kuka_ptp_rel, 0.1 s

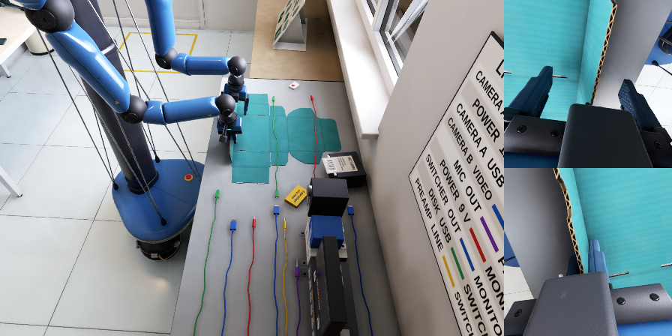R joints -38 14 79 11 -86 -78, 418 108 758, -3 22 -97, 89 44 8, 7. L joints 9 -12 113 2 -107 -73, 340 250 783, -8 -4 -100, -90 -43 9, 92. Torso joints 676. Base. Camera 955 -733 1720, -31 58 -75, 88 48 1

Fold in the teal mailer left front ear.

R: GRIP(0.0)
L: PTP_REL {A1 3.67, A2 0.28, A3 0.05, A4 -0.43, A5 1.87, A6 -2.28}
